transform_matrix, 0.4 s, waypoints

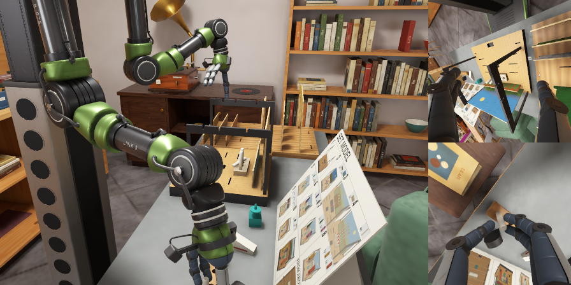R 455 -397 53, -11 10 -99, -70 70 15, 14, tips 0 -16 145, 12 15 146, -12 15 147. L 318 378 249, 0 -56 -83, 36 77 -52, 126, tips 0 75 146, 12 -74 147, -12 -75 147. Base. Camera 564 -845 529, -19 91 -38, 98 21 0
right matrix: -0.704 -0.702 -0.107 0.455 -0.711 0.696 0.104 -0.397 0.002 0.149 -0.989 0.053; gripper: 0.014; thumb: 0.000 -0.016 0.145; index: 0.012 0.015 0.146; middle: -0.012 0.015 0.147
left matrix: -0.934 0.358 -0.003 0.318 0.298 0.772 -0.561 0.378 -0.198 -0.525 -0.828 0.249; gripper: 0.126; thumb: 0.000 0.075 0.146; index: 0.012 -0.074 0.147; middle: -0.012 -0.075 0.147
base: 0.000 0.000 0.000

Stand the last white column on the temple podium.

right gripper: 0.000; thumb: 0.000 -0.009 0.145; index: 0.012 0.006 0.147; middle: -0.012 0.006 0.147
left middle: -0.012 -0.074 0.147
